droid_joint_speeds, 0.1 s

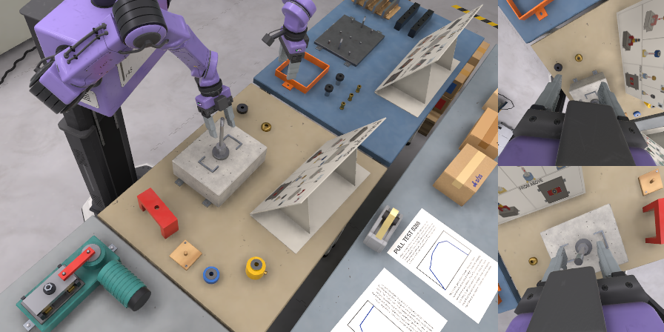R joints 140 -14 50 116 -59 -56 150, 381 11 195, 38 -18 -91, -44 -90 0, 58. L joints 132 53 47 108 84 91 -124, 484 260 283, 0 0 -100, 64 -77 0, 70. Torso joints 833. Base. Camera 716 -770 1237, -16 54 -82, 91 40 8

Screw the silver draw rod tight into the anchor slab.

[-0.22, 0.26, -0.07, 0.66, -2.09, -0.18, 0.49, 0.38, -0.02, -0.02, 0.00, -0.01, 0.00, -0.01, 0.01, 0.25, 0.005, 0.000, 0.000, 0.00]
